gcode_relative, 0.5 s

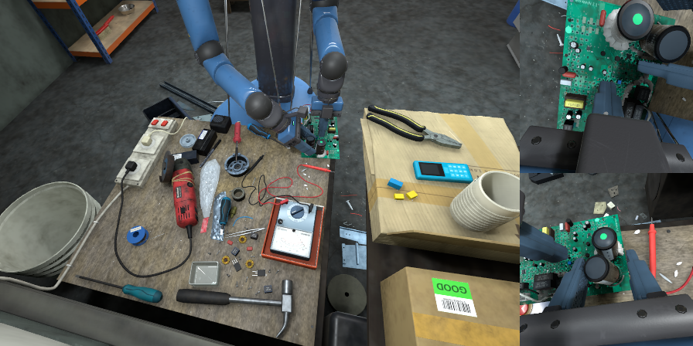R 325 201 42, -7 71 -70, 99 10 0, 51. L 247 232 22, 26 -1 -96, 10 -99 4, 0. Camera 868 206 676, -53 -19 -83, -22 97 -8

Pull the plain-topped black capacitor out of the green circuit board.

T1 G91 G1 X0.2 Y0.3 Z1.1 A-0.2 B-0.1 C0.0 S0.0
